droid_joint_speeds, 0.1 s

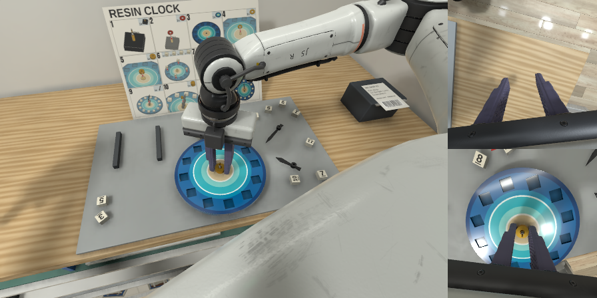R joints 94 48 -100 122 -92 82 119, 377 -180 51, 0 0 -100, -71 -70 -1, 24. L joints 111 51 -112 89 -77 85 -142, 505 316 127, 1 0 -100, -5 100 0, 50. Torso joints 365. Base. Head -32 52. Camera 134 -40 477, 52 -33 -79, -53 -85 0

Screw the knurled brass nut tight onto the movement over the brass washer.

[0.22, -0.06, -0.13, 0.02, 0.09, -0.04, 2.07, 0.88, 0.05, -0.01, 0.02, -0.02, 0.03, 0.07, -0.02, 0.61, -0.033, 0.000, 0.000, 0.00, 0.00, 0.00]
